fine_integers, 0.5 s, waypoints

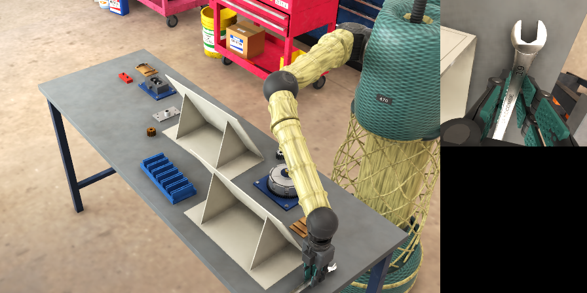R 887 134 29, -1 0 -100, 24 97 0, 20. Camera 1828 531 1301, -61 -49 -62, -62 78 -1
88673,13366,2896,-3788,-31085,-54,2046

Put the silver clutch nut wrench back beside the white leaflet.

88678,13104,1896,-3773,-31130,-66,128
